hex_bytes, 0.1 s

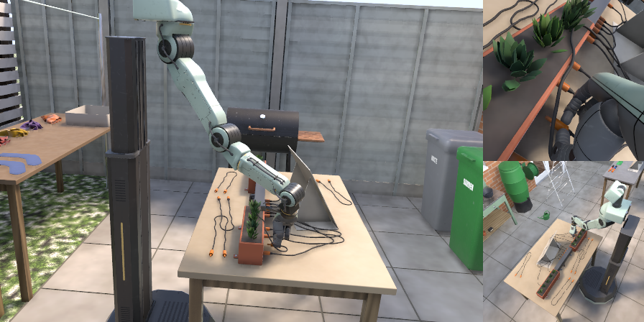R 176 776 1394, -8 97 -22, 5 23 97, 1, tips 22 41 129, 25 68 131, 8 54 76, -14 52 67. Base. Camera 803, 1 30 96, 100 -5 0

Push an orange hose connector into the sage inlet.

8368048027FF7F980BFFF800800800800800800800800800800800800800800800
